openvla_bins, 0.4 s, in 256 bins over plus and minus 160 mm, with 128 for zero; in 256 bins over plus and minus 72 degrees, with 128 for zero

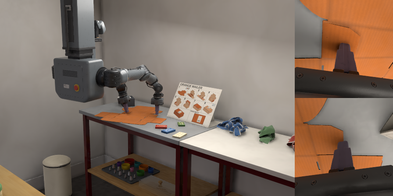R 78 120 2918, -2 97 23, 97 8 -24, 0. L -170 109 3018, 24 96 11, 89 -18 -42, 0. Base. Camera 790, 0 -98 -22

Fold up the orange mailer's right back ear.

135 143 128 128 127 127 1 128 129 128 128 128 128 0 128 128 128
